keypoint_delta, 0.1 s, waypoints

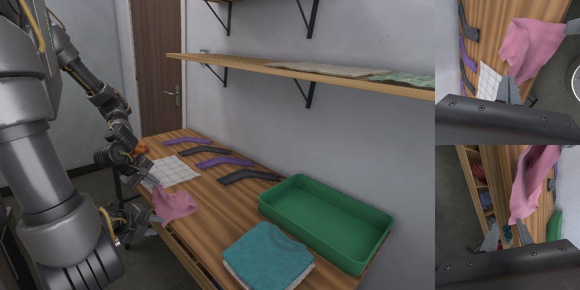R -178 578 593, 54 62 57, 42 -79 45, 36. L -207 491 724, 50 74 45, -55 67 -49, 2. Base. Camera 585, 2 41 91, 100 -5 0

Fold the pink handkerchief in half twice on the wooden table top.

R518501517 L500500500503497502498503498 B500500500
